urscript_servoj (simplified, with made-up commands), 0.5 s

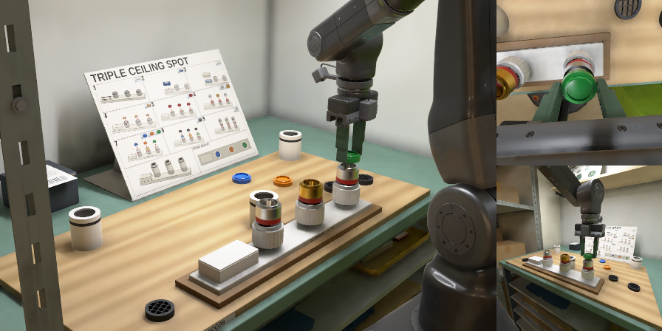R joints 14 22 99 0 59 -20, 428 -162 152, 0 0 -100, 9 -100 0, 44. Torso joints 469. Base. Camera -293 792 574, 68 -64 -36, -68 -73 1
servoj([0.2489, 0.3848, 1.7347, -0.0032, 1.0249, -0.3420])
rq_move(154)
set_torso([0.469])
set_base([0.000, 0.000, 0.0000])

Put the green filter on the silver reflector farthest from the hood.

servoj([0.2487, 0.4067, 1.7604, -0.0015, 0.9697, -0.3427])
rq_move(119)
set_base([0.000, 0.000, 0.0001])
